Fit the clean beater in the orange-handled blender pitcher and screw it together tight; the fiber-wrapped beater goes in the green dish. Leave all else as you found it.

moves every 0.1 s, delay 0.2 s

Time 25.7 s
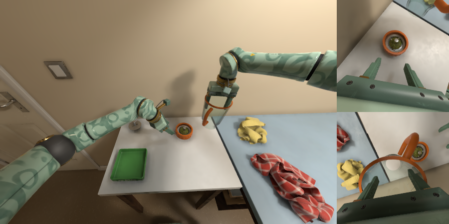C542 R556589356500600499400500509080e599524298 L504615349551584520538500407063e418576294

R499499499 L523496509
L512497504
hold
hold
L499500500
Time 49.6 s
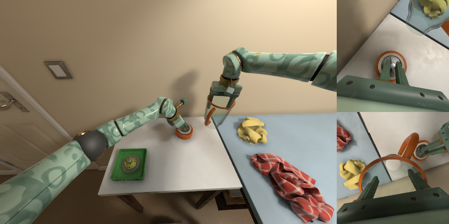C542 R558589356500600499400500510080e600524297 L523621356553582522539499408015e439576296

L500509499
L500502499500501501519
L499502499
hold
hold
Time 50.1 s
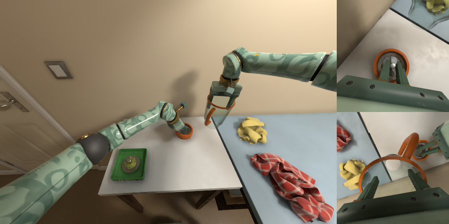C542 R558589356500600499400500510080e600524297 L524626356553582521538500407034e440578295

L498497499501500499513
L492486497501499498500
R497498499 L485477494502499495538
R485498499500498500500 L479480491505500490500
R471498498500496500500 L476490489506500486525
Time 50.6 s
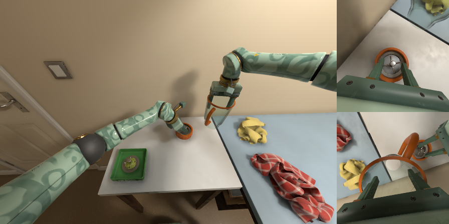C542 R557589356500600499400500510080e600524297 L520621355555580523539500408077e434579295

R460498498500494500500 L477498490506500484500
R455499498500493500500 L482502492507500483506
R453499498500493500500 L486506493507499482500
R453499498500493500500 L488508493507499483500
R457499498500493500500 L490507495506499486500
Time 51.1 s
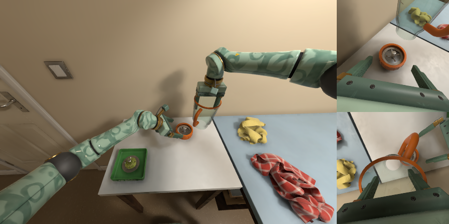C542 R537589355500600499400500499080e587524304 L510620350575558532539500408108e416592282

R463502498500494500500 L493506497505499490500
R476509498500496500500 L497504498503500494500
R489514499 L500501499501500498500
R498510500
R500502499 L501499499
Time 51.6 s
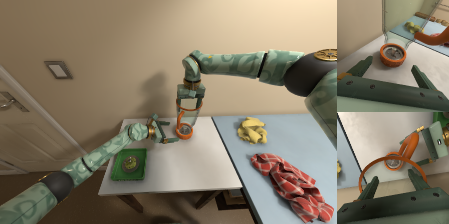C542 R521592354501600498400501490080e576525308 L507623349583542536540500408108e414598274

hold
hold
hold
hold
hold
hold
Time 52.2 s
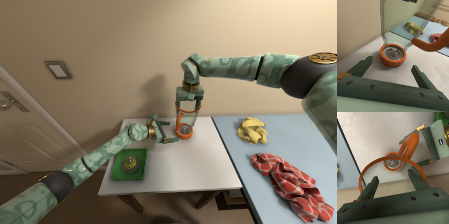C542 R520594354500600499400500490080e575527308 L507623349583543536540500408108e413598273

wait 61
R500504499
R500509499
R500511499
R500509499
R500509499
R500507499
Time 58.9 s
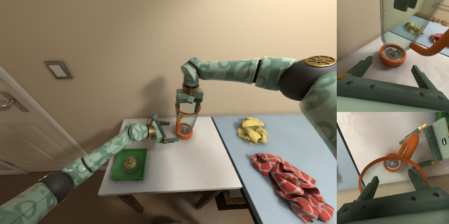C542 R520598354500600499400500490080e575529308 L507623349583543536540500408108e413598274

R500504499500504501500
R500503500500509501500
R500503499500516500500
R499503499500523500500
R499503499501531501500
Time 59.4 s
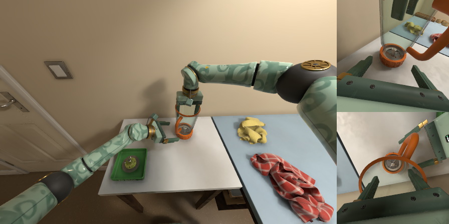C542 R520600354500600498400500500080e575530309 L507623349583543536540500408108e413598274

R500503499501539501500
R500503499501546501500
R499503499500551501500
R499503500501553501500
R500503499501554501500e504511501
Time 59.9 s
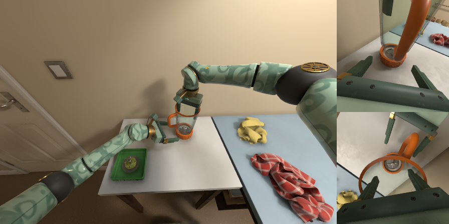C542 R520600354499600498417500556080e576532309 L507623349583543536540500408108e413598274

R500503499501553501500
R500504500501553501500
R500504500501554500500
R500504500501554500500
R500504500501553500500
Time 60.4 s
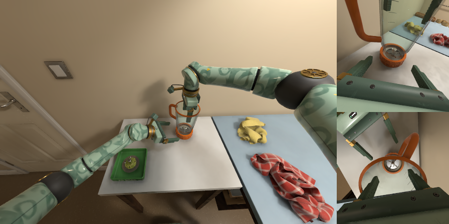C542 R520601354498600500512501599080e577536309 L507623349583543536540500408108e413598274

R500504500501553500500
R500503499501553500500
R500503499501553500500
R500503499501553500500
R500503499501553500500
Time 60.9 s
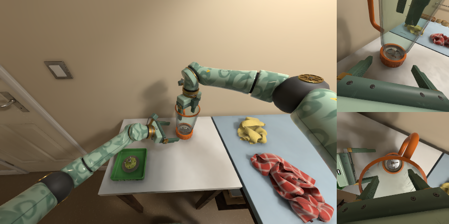C542 R520601354499600501590501544080e578539309 L507623349583543536540500408108e413598274

R499503499501553500500e499512500
R499504500500553500500
R500504500500553500500
R500504499501553500500
R499504499501553500500
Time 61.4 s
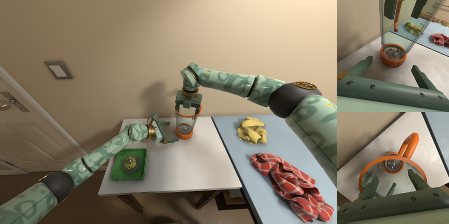C542 R520601355501600501586500449080e577544309 L507623349583543536540500408108e413598274

R499504499500553500500
R499504499500553500500
R499503499501553500500
R499504499501553500500
R499504500501552501500
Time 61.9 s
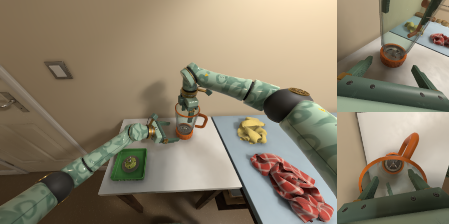C542 R520601354502600500504500400080e576548309 L507623349583543536540500408108e413598274

R500504499500551501500
R499504499500547501500e498516498
R499503499500537500500
R499503499501525500500
R499503499501512500500
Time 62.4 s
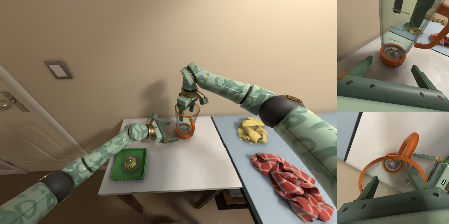C542 R520602354501600498427500431080e576553308 L507623349583543536540500408108e413598274

hold
hold
hold
hold
hold
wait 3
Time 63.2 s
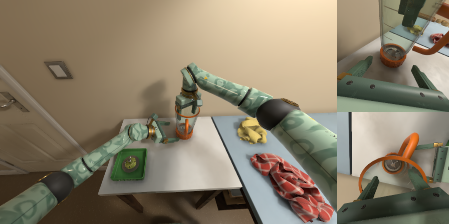C542 R520602354501600498414500450080e575555308 L507623349583543536540500408108e413598274

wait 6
R499503499500500500482
R499502499
R499500499500499500500
R500497500501492500500
R501497499500482500500
R501498499500468500500
R500499500500456500500
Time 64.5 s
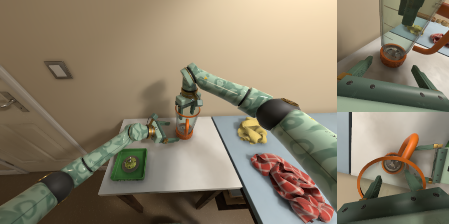C542 R520602354501600499416500445062e575554308 L507623349583543536540500408108e413598274

R500500500500450500500
R500499500500448499500
R501500499499448499500
R500499500499447499500
R500499500500448500500
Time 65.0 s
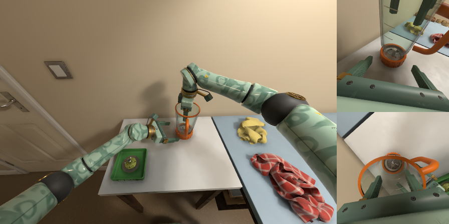C542 R520601354501600500481500402062e577549309 L507623349583543536540500408108e413598274

R500499500500448500500
R500500499500448500500
R500500499500447500500
R500499500500448499500
R500499500500448499500
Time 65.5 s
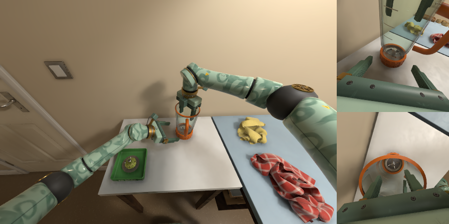C542 R520601354501600501578500438062e578543309 L507623349583543536540500408108e413598274

R500499500500447500500
R500500499499447500500
R500500499500447499500
R500499500500448499500
R500499499500447500500
